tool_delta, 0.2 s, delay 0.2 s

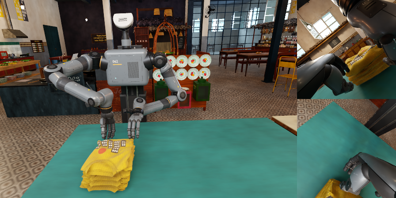R -252 479 819, -3 81 -59, 5 59 81, 31, tips 17 23 124, 26 70 124, 6 71 124, -15 70 121. L -102 477 807, -5 85 -53, 6 53 84, 31, tips 17 -23 124, 26 -70 125, 6 -70 125, -15 -71 121. Base. Camera 1367, -1 32 95, 100 3 0

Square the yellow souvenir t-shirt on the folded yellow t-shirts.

R508505480498500500501t500500500i500500500m500500500r500500500 L493506480492500500500t500500500i500499500m500499500r500501500 B500500500
